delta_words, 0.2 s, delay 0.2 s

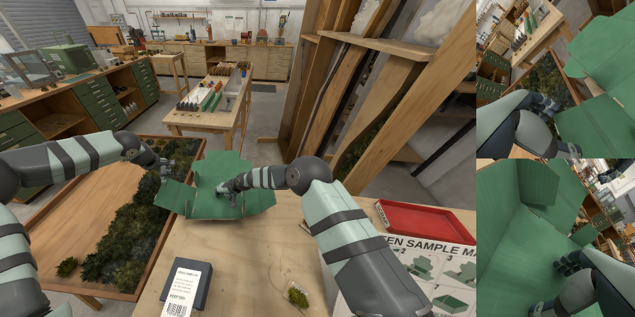R -65 650 421, 1 100 1, -87 0 49, 65, tips 13 2 105, 17 80 105, 3 78 104, -11 81 102. L -295 506 431, 5 99 -16, 18 -17 -97, 58, tips 13 -3 104, 18 -74 105, 4 -73 105, -10 -74 102. Base. Head 0 43. Camera 664, 0 68 73, 100 0 0

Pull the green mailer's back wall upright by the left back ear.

R right 6 down 20 near 4 tipnear 1 open 4t500497500i500500500m501501501r500500500 L right 20 down 4 away 44 tipaway 6 cw 33 tipleft 1 close 24t499489500i500511500m500512500r500512500 B500500500
